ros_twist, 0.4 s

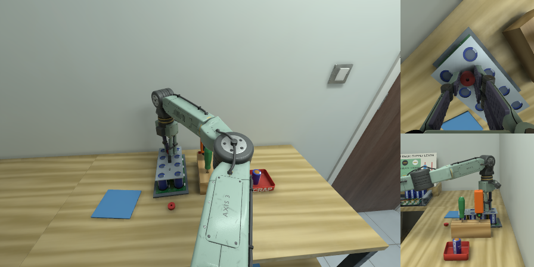R 858 -50 98, 0 0 -100, -77 -64 0, 26. Base. Camera 242 -24 553, 82 -23 -52, -27 -96 0

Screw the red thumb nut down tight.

twist: {linear: {x: 0.000, y: 0.000, z: 0.000}, angular: {x: 0.00, y: 0.00, z: -1.93}}
gripper: {position: 0.017}
cmd_vel: {linear: {x: 0.000, y: 0.000}, angular: {z: 0.000}}
